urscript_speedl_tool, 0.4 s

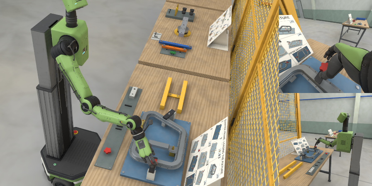R 183 1284 1027, 52 85 2, 5 0 -100, 56, tips 15 11 124, 24 82 125, 6 83 125, -10 40 66. Base. Camera 1403, 5 63 77, 100 -8 0

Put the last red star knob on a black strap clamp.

speedl(in_tool([0.004, 0.000, -0.008, -0.01, 0.00, 0.01]), a=5)
rq_move(107)
set_thumb([0.000, 0.000, 0.000])
set_index([0.000, 0.000, 0.000])
set_middle([0.000, 0.000, 0.000])
set_ring([0.000, 0.000, 0.000])
set_base([0.000, 0.000, 0.000])
